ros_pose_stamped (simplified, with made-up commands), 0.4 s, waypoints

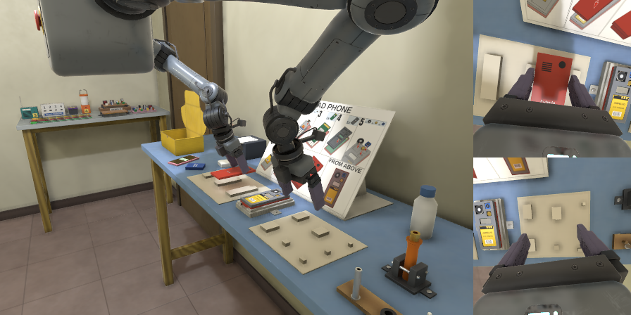R 401 -209 1052, 39 4 -92, 10 -99 0, 94. L 454 188 1006, 43 0 -90, -1 -100 0, 69. Base. Camera -99 -756 1382, 47 83 -30, 86 -50 -2
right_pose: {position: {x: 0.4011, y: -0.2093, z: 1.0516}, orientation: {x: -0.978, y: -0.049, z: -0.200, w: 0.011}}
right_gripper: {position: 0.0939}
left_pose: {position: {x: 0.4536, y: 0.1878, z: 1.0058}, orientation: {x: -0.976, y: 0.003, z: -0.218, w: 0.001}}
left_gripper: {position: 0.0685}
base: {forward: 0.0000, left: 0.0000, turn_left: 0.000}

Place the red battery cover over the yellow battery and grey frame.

right_pose: {position: {x: 0.4009, y: -0.2094, z: 1.0517}, orientation: {x: -0.978, y: -0.049, z: -0.200, w: 0.011}}
left_pose: {position: {x: 0.4516, y: 0.0498, z: 1.0062}, orientation: {x: -0.976, y: 0.007, z: -0.219, w: -0.003}}
left_gripper: {position: 0.0631}
base: {forward: 0.0001, left: 0.0000, turn_left: 0.000}
